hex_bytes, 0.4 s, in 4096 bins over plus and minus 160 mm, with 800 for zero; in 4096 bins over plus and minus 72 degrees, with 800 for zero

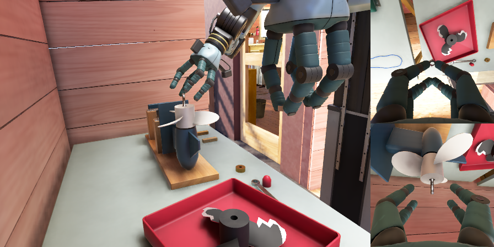R -7 106 667, -61 73 -32, 46 0 -89, 67, tips 19 -42 131, 19 42 131, -19 39 131, -19 -39 131. L 132 69 300, 0 100 0, -20 0 98, 6, tips 19 11 131, 19 -11 130, -19 -5 128, -19 5 128. Base. Camera 355, -2 29 96, 100 7 0

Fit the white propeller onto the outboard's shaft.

850AB27347B17D07BA9E48008AC8078007737FD8007677FB8008968007FE8047FE800800800FFF800800800800800800800800800800800800800800800
